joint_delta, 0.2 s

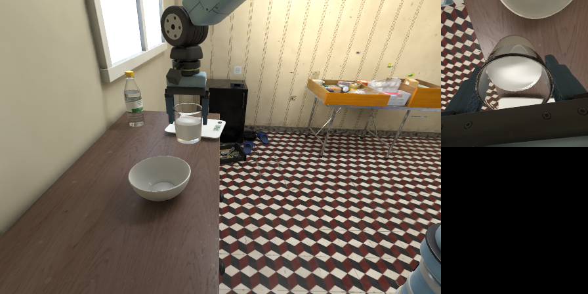R joints -63 30 -3 95 2 55 59, 485 589 162, -1 0 -100, 0 100 0, 81. Camera -92 512 407, 87 -2 -50, 0 -100 4

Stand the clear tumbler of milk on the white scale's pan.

R538534498445501520462490
